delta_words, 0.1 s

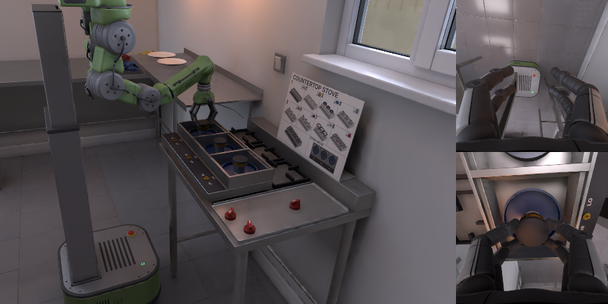R -82 607 1580, 0 100 0, -91 0 -41, 39, tips 19 -27 146, 18 28 146, -18 28 146, -18 -27 146. L -654 608 1897, 0 100 0, 87 0 49, 60, tips 18 38 147, 18 -38 146, -18 -38 146, -18 38 146. Base. Camera 728, 2 43 90, 100 -5 0

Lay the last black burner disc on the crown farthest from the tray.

R down 1 close 15t500518494i502475491m502475491r502524492 L right 0 open 1t500500500i500499501m500499501r500501501
